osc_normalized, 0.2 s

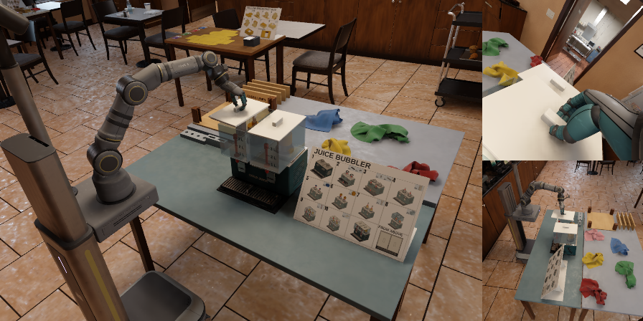R 554 -236 387, 17 1 -99, 1 -100 -1, 13, tips 14 27 105, 18 53 105, 4 52 105. Base. Camera -464 -1077 1005, 64 54 -55, 61 -79 -7

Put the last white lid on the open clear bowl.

[0.002, -0.022, -0.029, -0.005, -0.005, 0.007, 1.00, 0.000, 0.000, 0.000, 0.000, 0.000, 0.000, 0.000, 0.000, 0.000, 0.000, 0.000, 0.000]
